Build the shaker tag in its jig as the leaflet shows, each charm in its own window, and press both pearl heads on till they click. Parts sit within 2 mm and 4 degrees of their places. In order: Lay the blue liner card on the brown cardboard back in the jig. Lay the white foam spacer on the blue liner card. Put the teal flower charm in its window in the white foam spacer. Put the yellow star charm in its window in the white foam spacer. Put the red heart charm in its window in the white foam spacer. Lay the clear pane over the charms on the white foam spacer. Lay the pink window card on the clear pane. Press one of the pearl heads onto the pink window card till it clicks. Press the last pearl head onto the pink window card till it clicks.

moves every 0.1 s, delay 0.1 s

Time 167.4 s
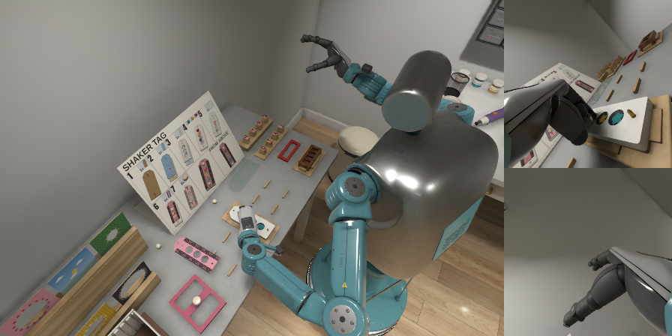C552 R543639470400495492494467594096t515488623i521606624m504606625e624696496 L496737380489585552518553417000t521456580i517452625m506457574e555691290

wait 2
L499501500
L498501500
L498500501
L498500501
L498501501
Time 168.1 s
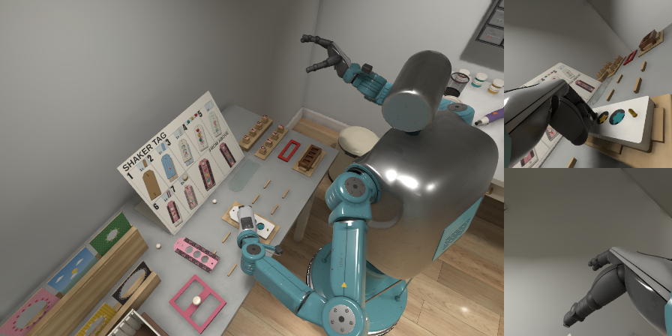C552 R543639470400495492494467594096t515488623i521606624m504606625e624696496 L496737381489585552518553417000t521456580i517452625m506457574e554691290

L497501500
hold
Li500501500
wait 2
L500498500
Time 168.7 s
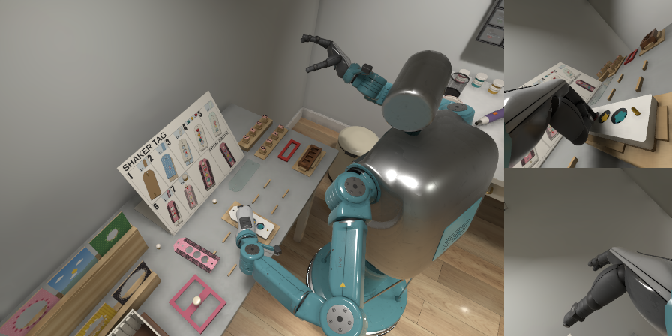C552 R544639470400495492494467594096t515488623i521606624m504606625e624696496 L495737381489585552518553417000t521456580i517452625m506457574e554691290

L500495501
L499492501497500499500
L499491503493500499500
L499492505488500498500
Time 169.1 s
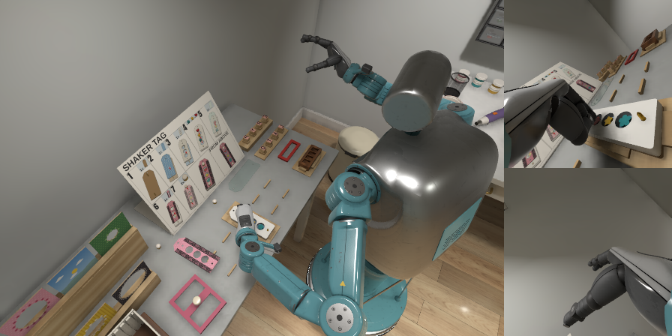C552 R543639470400495492494467594096t515488623i521606624m504606625e624696496 L495735381489586549518550416000t521456580i517452624m506457574e553689290

L499493507485499497500
L498494508482500496500
L498495508482500496500
L499496508483500496500
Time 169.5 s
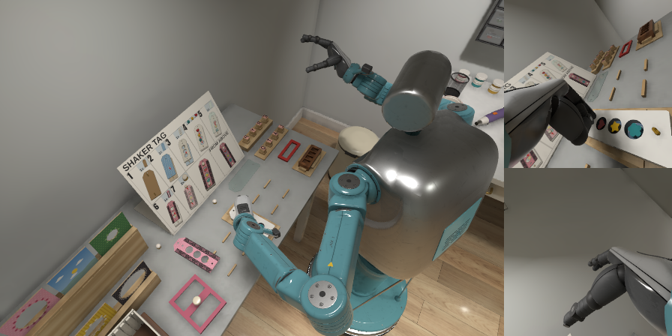C552 R543639470400495492494467594096t515488623i521606624m504606625e624696496 L494732383494596528520528406000t521456580i517452624m506457574e540668292

L500497508484500497500
L499497506487500497500
L499498505492500498500e485476520
L499499502496499499500e493486511
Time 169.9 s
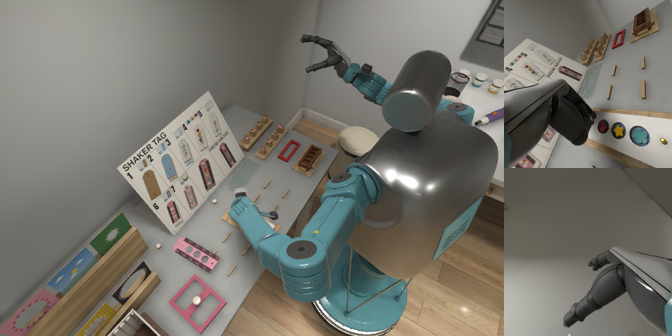C552 R543639470400495492494467594096t515488623i521606624m504606625e624696496 L494731385498600507521507403000t521456580i517452624m506457574e527648303

hold
hold
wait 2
Lt500499502i500497501m500500501
Lt499500515i499483504m500499510
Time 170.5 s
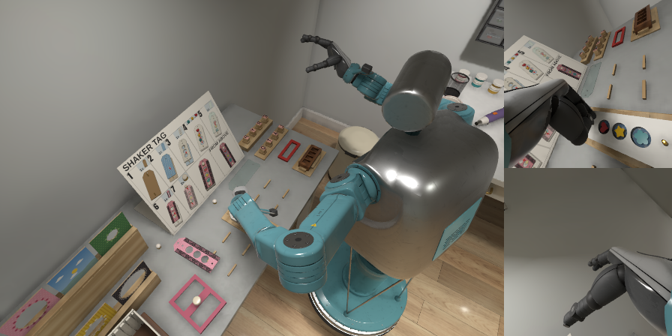C552 R543639470400495492494467594096t515488623i521606624m504606625e624696496 L494731385499600505522505403000t521456580i517452624m506457574e525645306

Lt497517537i500466505m498487534
Lt495545541i501455501m498459547
Lt495555528i504459497m498445540
Li504474496m500454519
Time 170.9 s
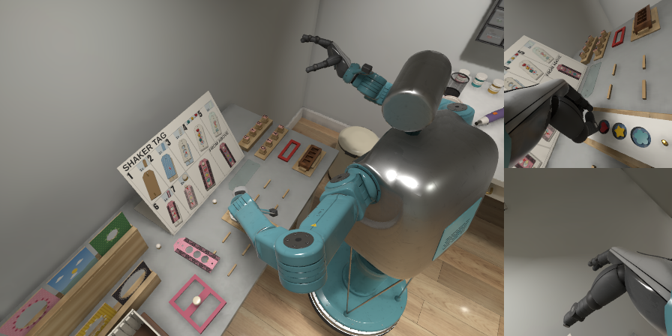C552 R543639470400495492494467594096t515488623i521606624m504606625e624696496 L494731385499600505522505403019t518469614i517423629m504446606e525645306

Li503485496
Lt500507498m500486499
hold
Lm500494500
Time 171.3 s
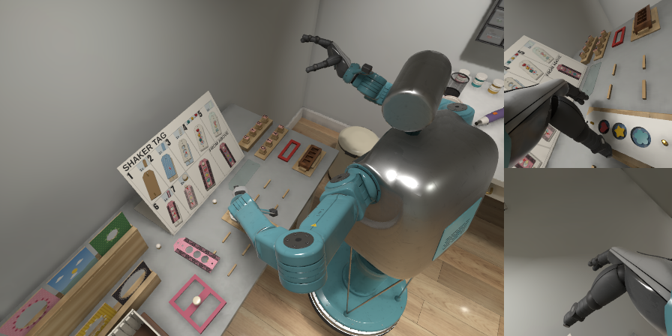C552 R543639470400495492494467594096t515488623i521606624m504606625e624696496 L494731385499600505522505403096t515511623i521399626m504400625e525645306

hold
hold
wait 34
L501491501t500490502i500503500m500505500
L501480502t500484502i500509500m500511500
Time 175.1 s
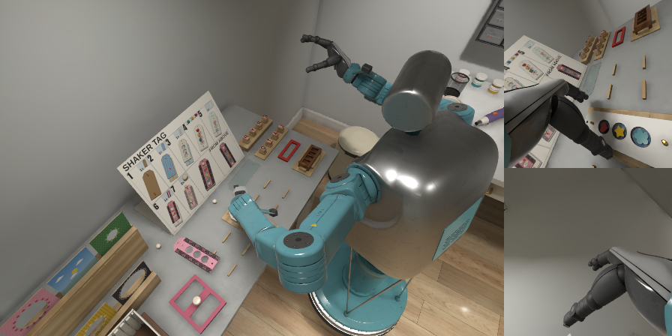C552 R543639470400495492494467594096t515488623i521606624m504606625e624696496 L494731385499600505522505403096t515513623i521398625m504393625e525645306

L500467503t500484501i501509500m500512500
L500458506t500489500m500512500
L500456513500496500500t499497500i500506499m500505500
L500460520499490499500t499498500i500503500m500505500e506471515
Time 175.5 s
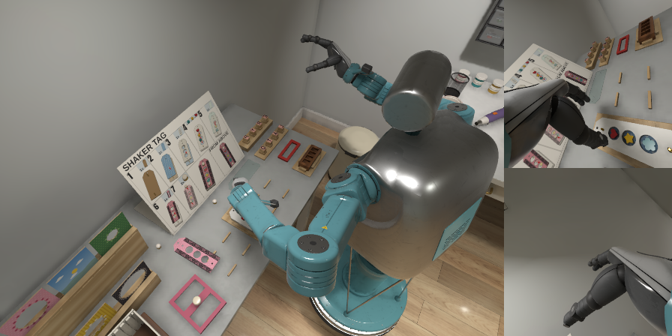C552 R543639470400495492494467594096t515488623i521606624m504606625e624696496 L494718387499600505522505403074t516496625i521408626m504406625e531643304

L500473525499486499500i500504500m500504500e501460528
L500485529500483499500t500495500i500499500m500501500e498458536
L500493530500482499500t500499500i500501500m500502500e498456546
L500496530500482499500t500498500i500501500e502455555
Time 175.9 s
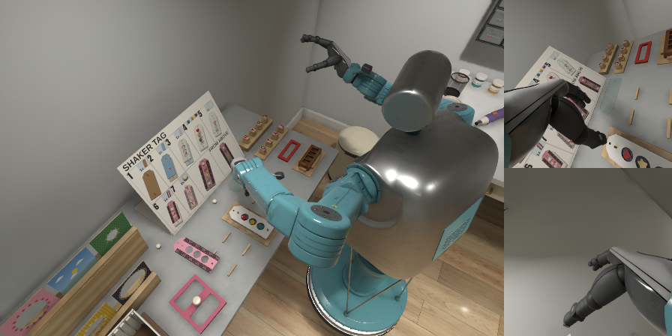C552 R543639470400495492494467594096t515488623i521606624m504606625e624696496 L494706396499600503540503408067t515494625i521412626m504411625e532628314

L501499528500484499500t500495500i500505500m500503500e501465552
L502501526500485499500t500501500i500501500m500501500e495482538
L501501526500484499500e483499523
L500502528500482500500e471512515
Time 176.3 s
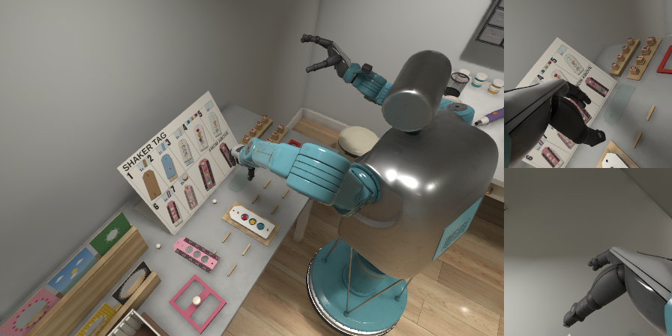C552 R544639470400495492494467594096t515488623i521606624m504606625e624696496 L494705408499600501560501420062t515490625i521414626m504413625e531614335

L499505530500481500500e463518518
L499511530500481500500e462519527
L500523527500485500500e460525532
L501537522500489500500e456536531
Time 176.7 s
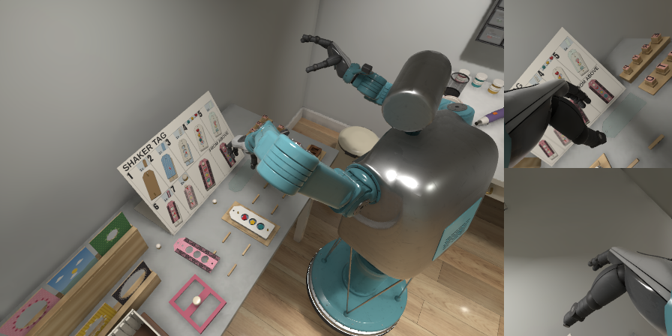C552 R543639470400495492494467594096t515488623i521606624m504606625e624696496 L494708420500600499579500439065t515493625i521413626m504413625e517619344

L500544515501493500500e462538528
L499545508
L501538504
L501527502
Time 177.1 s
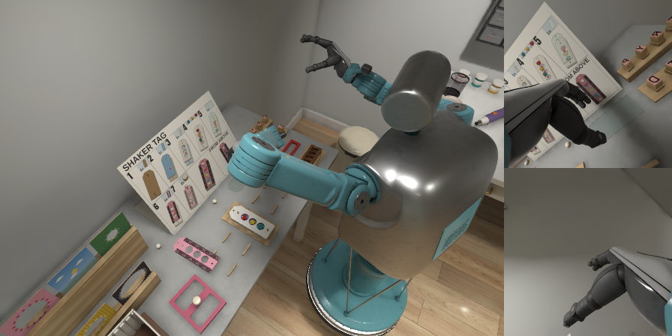C552 R543639470400495492494467594096t515488623i521606624m504606625e624696496 L494725427500600500586500448066t515493625i521413626m504413625e502633357

L500516501
hold
L500501500
hold
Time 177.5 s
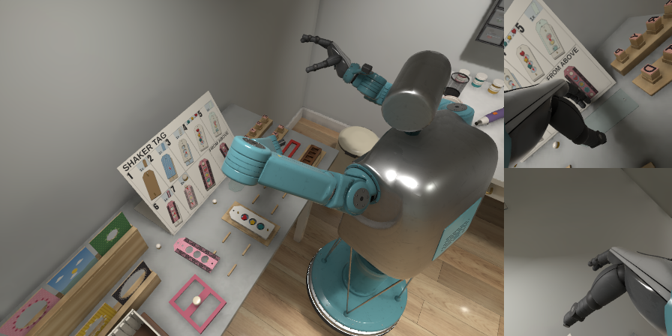C552 R543639470400495492494467594096t515488623i521606624m504606625e624696496 L494733428499600500585500448066t515493625i521413626m504413625e498638361

hold
L498505503500500499500
L497510506
L497512505
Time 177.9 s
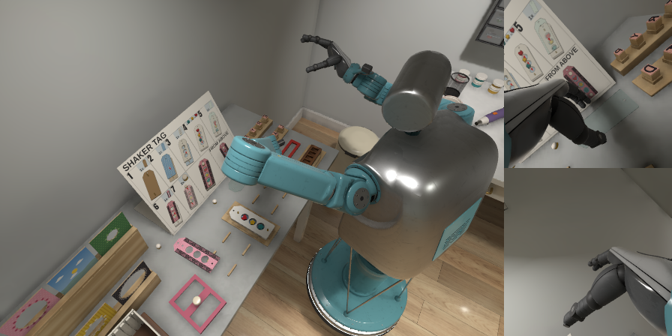C552 R544639470400495492494467594096t515488623i521606624m504606625e624696496 L493734429500600500585500448066t515493625i521413626m504413625e498639361

L498510503
L499506501
hold
hold
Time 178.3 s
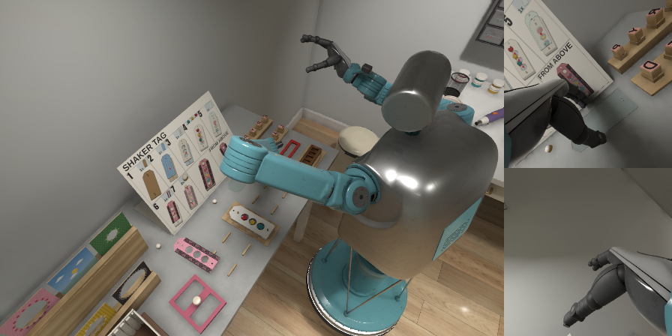C552 R543639470400495492494467594096t515488623i521606624m504606625e624696496 L493738430500600500585500448066t515493625i521413626m504413625e497641364

hold
L500501500t500496500i500504500m500505500
L500503500
L500504500i500504500m500505500
L500504500t500499500i500501500m500501500
L500504500t500495500i500503500m500502500
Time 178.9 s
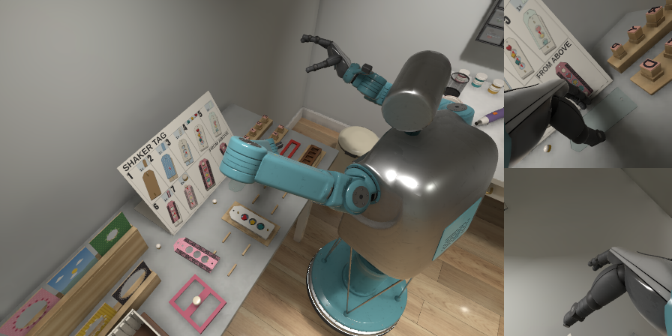C552 R543639470400495492494467594096t515488623i521606624m504606625e624696496 L493739430500600500585500448058t515490625i521416626m504417625e496642365

L500505500t500501500i500500499m500501500
L500505500500499500500t500496500i500503500m500502500
L500505500t500501500i500500499m499500500
L500503501i500500501
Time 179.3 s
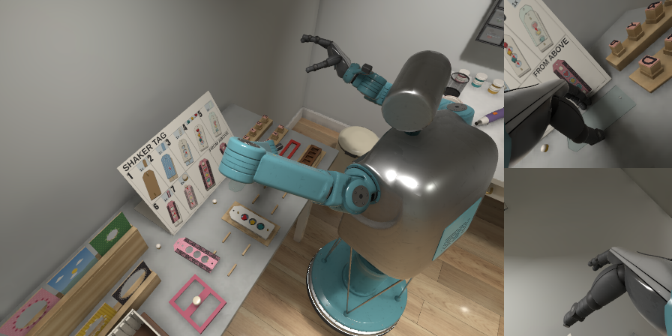C552 R543639470400495492494467594096t515488623i521606624m504606625e624696496 L493741430500600500586500448055t515488625i521418625m504418625e496643366

L500500500i500499500m500499500
hold
hold
hold
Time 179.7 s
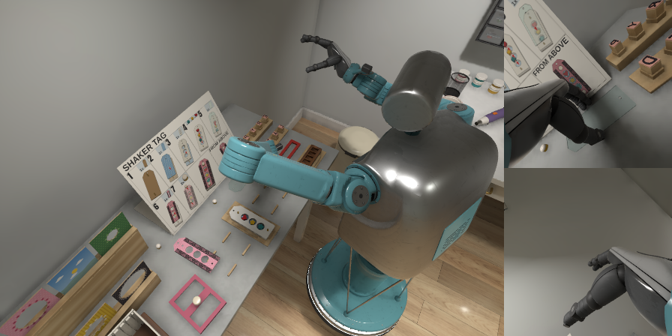C552 R543639470400495492494467594096t515488623i521606624m504606625e624697496 L493741430500600500586500449055t515488625i521418625m504418625e496644366

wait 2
Lt500498500i500502500m500501500
Lt500495500i500505500m500505500
hold
Lt500496500i500505500m500505500
Lt500496500i500505500m500505500
L500501500t500496500i500505500m500505500
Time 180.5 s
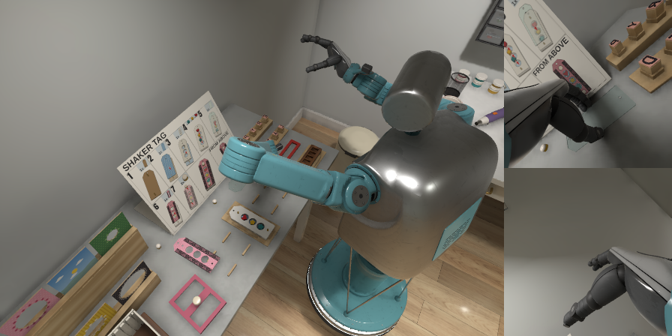C552 R543639470400495492494467594096t515488623i521606624m504606625e624696496 L493741430500600500586500449046t515484625i521423625m504423625e496644366

Lt500495500i500505500m500499500
L500502500t500495500i500505500m500498500
Lt500500499i500505500
Lt500497499i500501500m500502500
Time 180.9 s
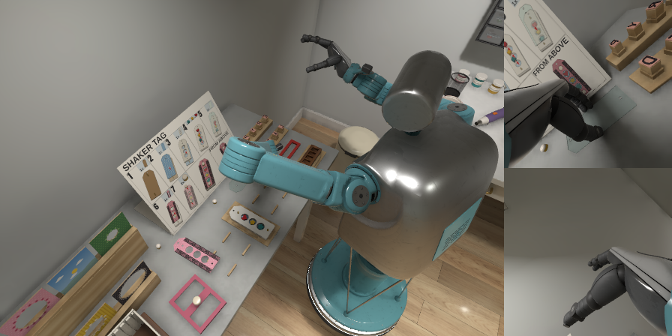C552 R544639470400495492494467594096t515488623i521606624m504606625e624696496 L493741430500600500586500449042t515482625i521428626m504424625e496644366

L500501500t501492499i500504499m500504500
Lt501488498i500505498m500505499
Lt501487498i500507498
Li500507499
L500501500
hold
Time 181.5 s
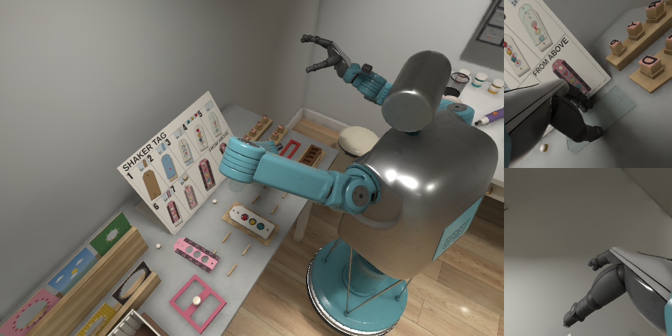C552 R544639470400495492494467594096t515488623i521606624m504606625e624696496 L493741430500600500586500449041t515483624i521428625m504425625e496644366

hold
L500496500
L500490500500501500500
L500481500500505500500
L500474499500509500500
L501470495500513501500
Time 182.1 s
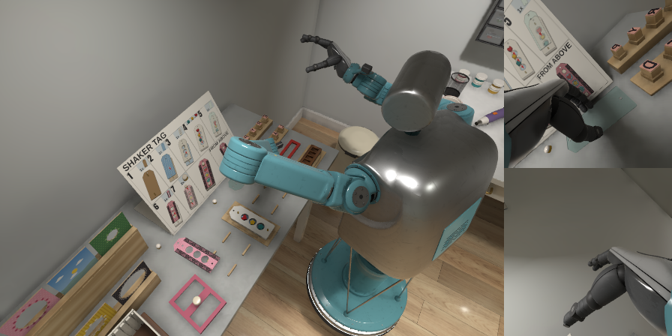C552 R543639470400495492494467594096t515488623i521606624m504606625e624696496 L493737430500600500584500446041t514482624i521428626m504425625e497641363

L501471491500516503500
L501478485500517504500
L501487480500517505500e511496463
L501493477500517506500
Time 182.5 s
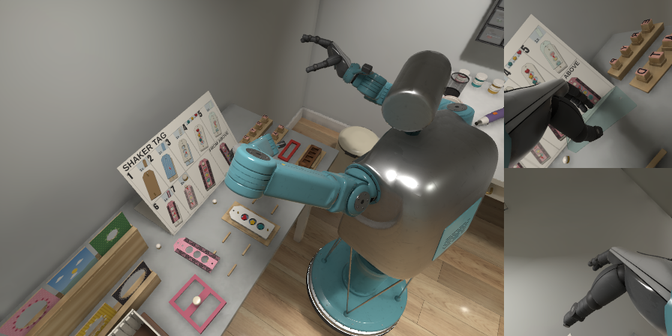C552 R544639470400495492494467594096t515488623i521606624m504606625e624696496 L493725426496600501571503429041t514482624i521428626m504425625e501636349

L502495476500517507500
L502497475500517507500
L502498474500517507500
L502498474500517506500
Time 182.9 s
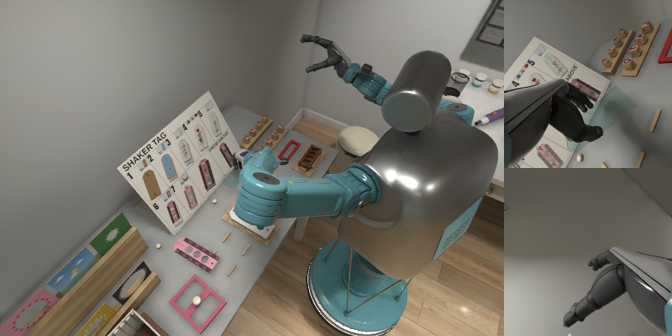C552 R543639470400495492494467594096t515488623i521606624m504606625e624697496 L493723416487599503550509414041t514482624i521428626m504425625e507636333

L501498474500517505500
L501498473499517505500
L503499472499517504500
L505500472499517503500
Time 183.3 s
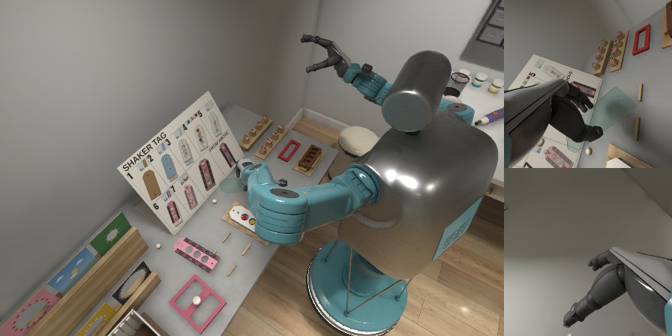C552 R543639470400495492494467594096t515488623i521606624m504606625e624697496 L494722406480598508525513404041t514482624i521428626m504425625e517632323

L505500472498518501500
L505501473496518499500
L506502474496517498500
L507504475495517496500
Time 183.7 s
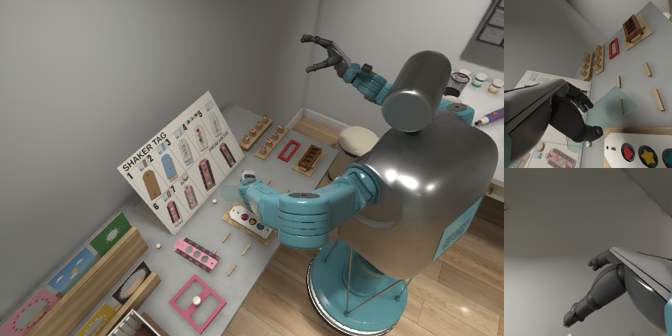C552 R543639470400495492494467594096t515488623i521606624m504606625e624697496 L496722394480597511499511401041t514482624i521428626m504425625e526627319

L507504475494516494500
L508505477493516493500
L508506479492515492500
L506507481493516493500
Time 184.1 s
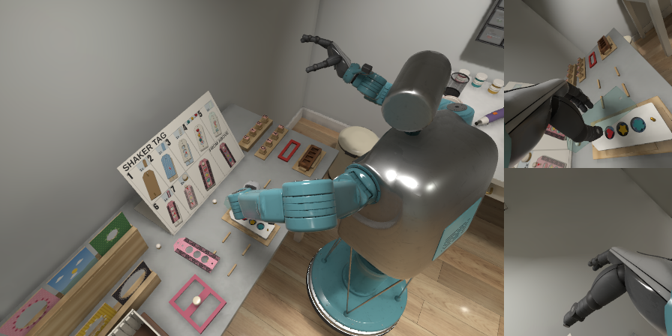C552 R543639470400495492494467594096t515488623i521606624m504606625e624696496 L500723383490599507476505403041t514482624i521428626m504425625e527622324

L505508485494516494500
L502511492496516496500
L499513499497515498500
L497515504499510499500
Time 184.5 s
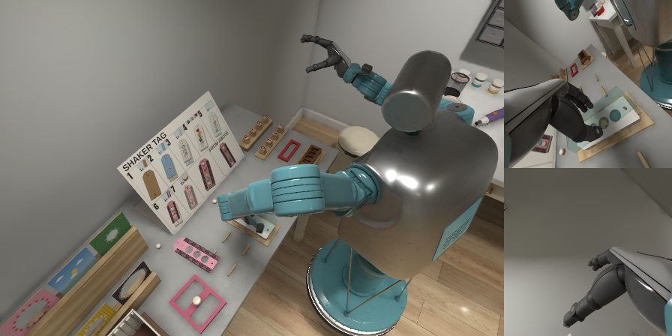C552 R544639470400495492494467594096t515488623i521606624m504606625e624696496 L502727377499600500454500411041t514482624i521428626m504425625e522622330

L496514506
L497509504500501500500
hold
hold
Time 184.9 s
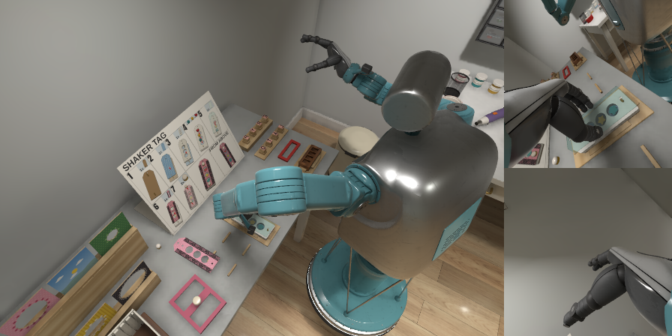C552 R543639470400495492494467594096t515488623i521606624m504606625e624696496 L501732378500600499446500416041t514482624i521428626m504425625e515627332

hold
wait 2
L500502501
L500503501499499500500
L500505501
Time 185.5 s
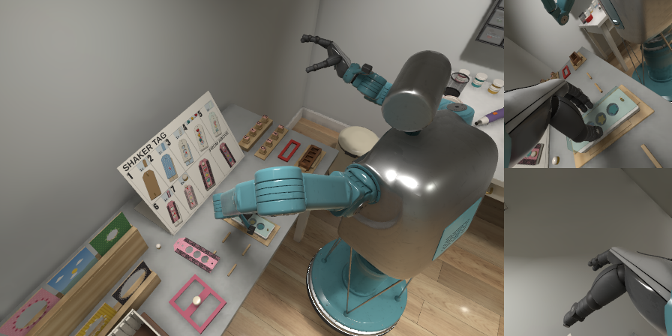C552 R543639470400495492494467594096t515488623i521606624m504606625e624696496 L501733379500600499446499416041t514482624i521428626m504425625e515627332

L500505500
L500505500
L500505500
L500505500
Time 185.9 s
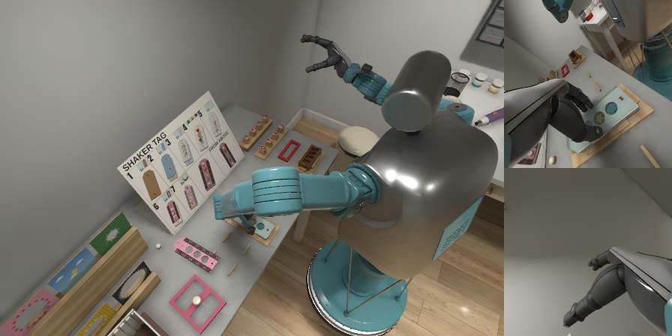C552 R543639470400495492494467594096t515488623i521606624m504606625e624696496 L501735379500600499446499416041t514482624i521428626m504425625e514628333

L500504500
L500500500
hold
hold
hold
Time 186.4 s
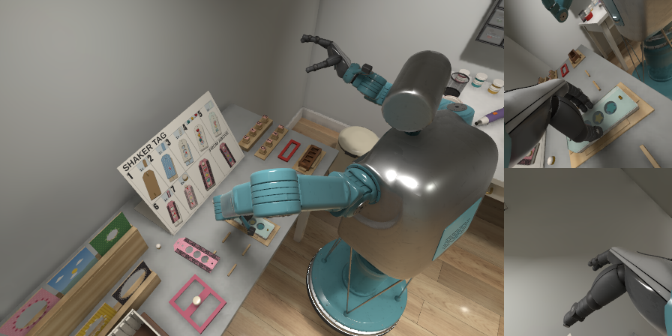C552 R543639470400495492494467594096t515488623i521606624m504606625e624697496 L501736379500600499446499416041t514482624i521428626m504425625e513629333

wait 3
Lt501493499i500502499m500500499
Lt501503500i500493500m500494500
Lt501511500i500486500m500489500
Lt501513500i500485500m500489500
Lt500510500
Li500496500m500497500
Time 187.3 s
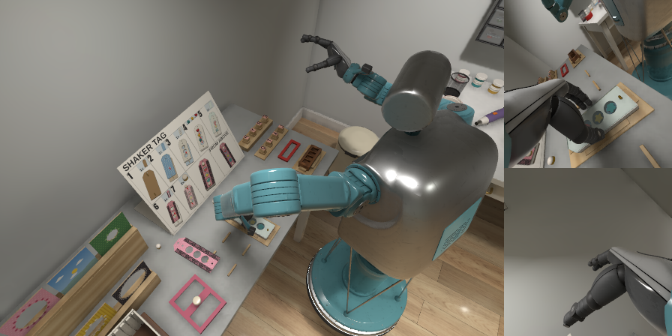C552 R543639470400495492494467594096t515488623i521606624m504606625e624696496 L501736379500600499446499416059t515490624i521416626m504416625e513629333

hold
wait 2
L500499500
L500492499
L498483498
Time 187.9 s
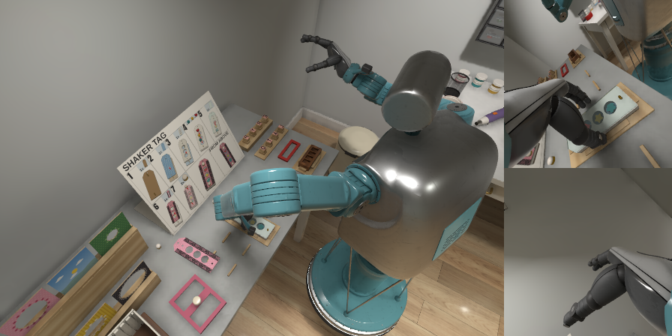C552 R543639470400495492494467594096t515488623i521606624m504606625e624696496 L501735379500600499446499416067t515494624i521412626m504413625e513629333

L487481490501500502500
L473485480501500505500
L464490473501500506500
L460493470501499506500
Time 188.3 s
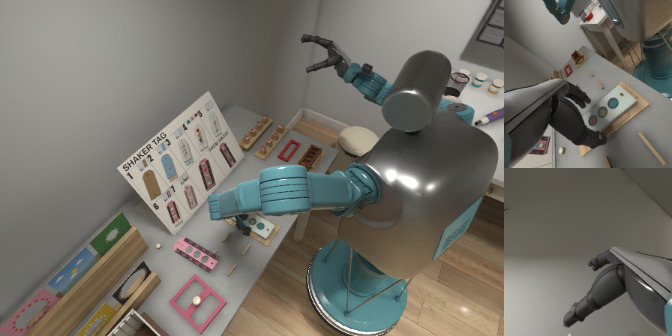C552 R544639470400495492494467594096t515488623i521606624m504606625e624696496 L495729374496600500447498415067t515494624i521412626m504413625e518625331

L458496470
L457499470500499500500
L457503469499499496500
L457506470499499493500
